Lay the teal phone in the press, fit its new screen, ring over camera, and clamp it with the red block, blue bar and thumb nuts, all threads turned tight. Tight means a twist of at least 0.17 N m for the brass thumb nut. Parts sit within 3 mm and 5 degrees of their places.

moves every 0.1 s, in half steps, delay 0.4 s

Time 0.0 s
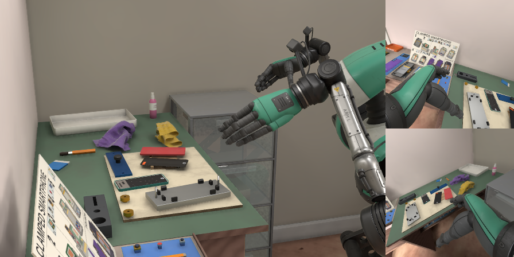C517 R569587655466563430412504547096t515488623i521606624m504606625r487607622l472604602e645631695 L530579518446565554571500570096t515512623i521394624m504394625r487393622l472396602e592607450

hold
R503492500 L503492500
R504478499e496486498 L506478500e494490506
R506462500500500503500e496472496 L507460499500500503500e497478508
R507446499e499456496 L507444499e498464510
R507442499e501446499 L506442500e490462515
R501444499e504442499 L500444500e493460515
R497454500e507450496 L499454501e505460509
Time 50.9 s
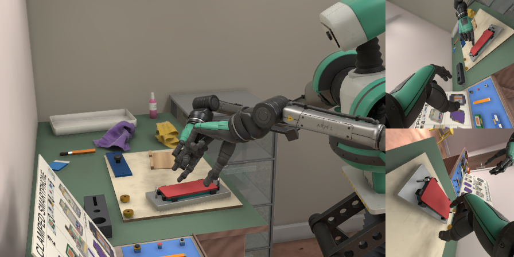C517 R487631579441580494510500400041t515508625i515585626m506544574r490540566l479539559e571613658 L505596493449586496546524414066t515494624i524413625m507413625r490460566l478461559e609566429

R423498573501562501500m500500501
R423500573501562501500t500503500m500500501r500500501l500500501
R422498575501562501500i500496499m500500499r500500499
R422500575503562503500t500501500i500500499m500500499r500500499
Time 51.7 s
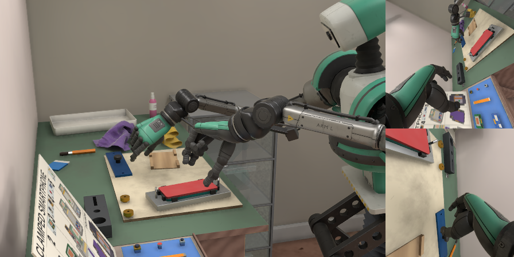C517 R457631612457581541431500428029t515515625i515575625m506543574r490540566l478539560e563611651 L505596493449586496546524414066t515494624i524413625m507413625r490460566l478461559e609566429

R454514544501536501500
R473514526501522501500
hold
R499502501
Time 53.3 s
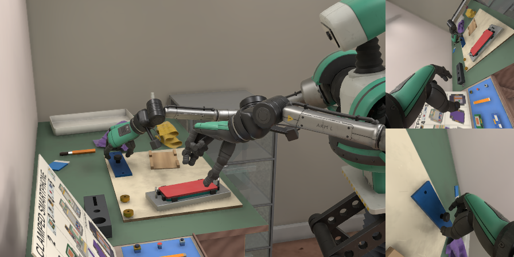C517 R440640630483580557405501470030t515515625i515578625m506543575r490540566l478539560e552606635 L505596493449586496546524414066t515494624i524413625m507413625r490460566l478461559e609566429

Rt500512500i500489500
Rt500512500i500488500
Rt500512500i501487500
Rt500502499i500497499
Rt500506498i500494498m500500498r500500499l501500499
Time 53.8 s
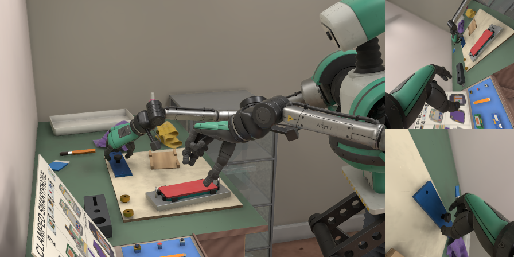C517 R440640630483580557405501470022t515521625i515573626m506543575r490540566l478539560e552606635 L505596493449586496546524414066t515494624i524413625m507413625r490460566l478461559e609566429

Rt501511496i502489496m500500497r500500497l501500497
Rt501514496i502487496m500500497
Rm500500497r500500497l501500497
Rt501513496i502487496m500500497r500500497l501500497
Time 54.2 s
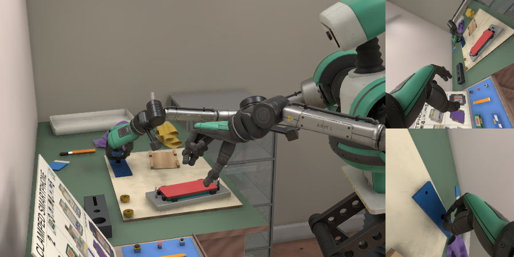C517 R440640630483580557405501470012t515527625i515566625m506543574r490540566l479539560e552606635 L505596493449586496546524414066t515494624i524413625m507413625r490460566l478461559e609566429

Rm500500497
Rm500500497r500500497l500500498
Rm500500497r500500497l500500498
hold
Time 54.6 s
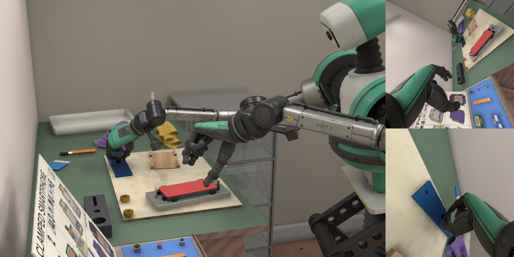C517 R440640630483580557405501470010t516529624i516565625m506544570r490540562l479539556e552606635 L505596493449586496546524414066t515494624i524413625m507413625r490460566l478461559e609566429

Rm500500497r499501498l500501498
hold
R500496500
Rm500501498r500501499l500501499
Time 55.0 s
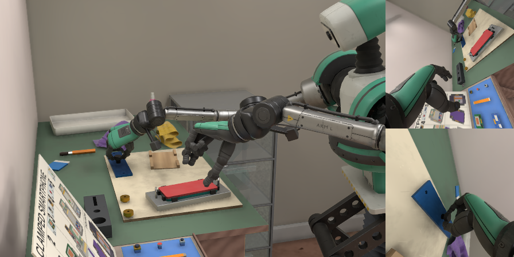C517 R440640630483580557405501470010t516529624i516565625m506544566r490540558l479539553e552606635 L505596493449586496546524414066t515494624i524413625m507413625r490460566l478461559e609566429

hold
hold
R506486494501498501500r500502499l500501499
R512472489501494501500
R527454474500480500500
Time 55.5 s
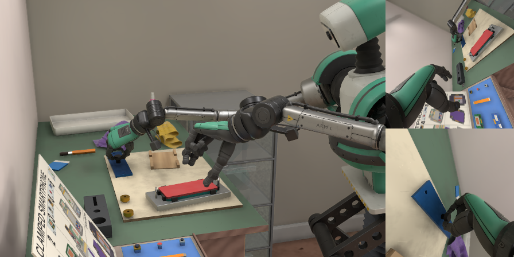C517 R440640630483580557405501470011t516529624i516565625m506545563r490541557l478541551e552606635 L505596493449586496546524414066t515494624i524413625m507413625r490460566l478461559e609566429

R546442459499466499500
R561442445500456500500
R566452439500450500500
R568472435501448499500
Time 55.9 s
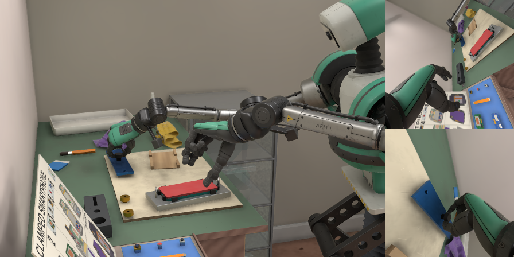C517 R441637629480580557406500467011t516529624i516565625m506545563r490543556l478542551e552606636 L504596493449586496546524414066t515494624i524413625m507413625r490460566l478461559e609566429

R567486436499448499500
R567494436499448499500e533504540
R565498438499448499500e529500536
R567500436499448499500
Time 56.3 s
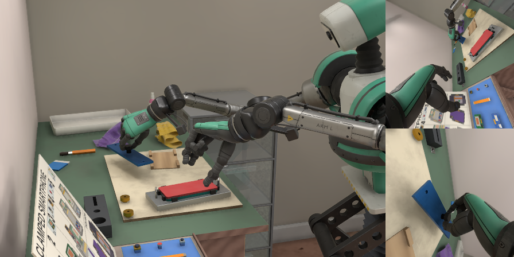C517 R454626616461579547423500436011t516529624i516565625m506545563r490543556l478542551e560609649 L505596493449586496546524414066t515494624i524413625m507413625r490460566l478461559e609566429

R565498438499448499500
R565498438499448499500
R564498439499448499500
R565500438499448499500
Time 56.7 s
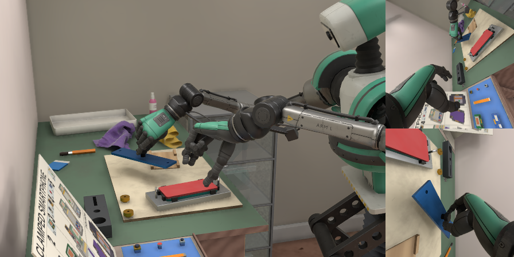C517 R466625602447579530451500413011t516529624i516565625m506545563r490543556l478542551e567610656 L505596493449586496546524414066t515494624i524413625m507413625r490460566l478461559e609566429

R562498438499448499500
R562498438499448499500
R562498438497448500500
R562498438497448500500
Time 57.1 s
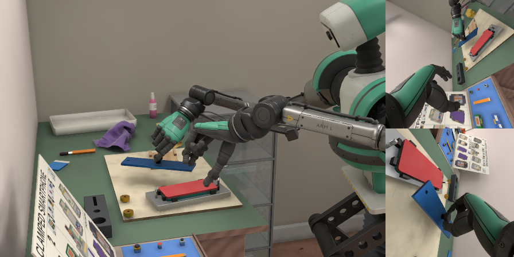C517 R479625589440579510485500401011t516529624i516565625m506545563r490543556l478542551e570610659 L505596493449586496546524414066t515494624i524413625m507413625r490460566l478461559e609566429

R558498442499452499500
R545500454500462500500
R530504468500474500500
R515502483499486499500
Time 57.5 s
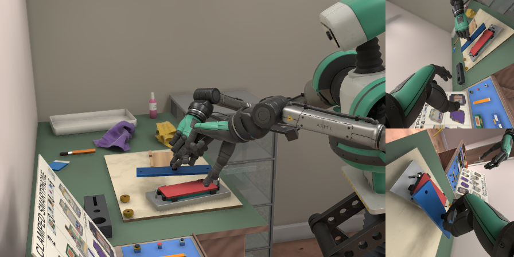C517 R489625577440579490517500401011t516529624i516565625m506545563r490543556l478542551e570611659 L505596493449586496546524414066t515494624i524413625m507413625r490460566l478461559e609566429

R506500494
hold
hold
hold
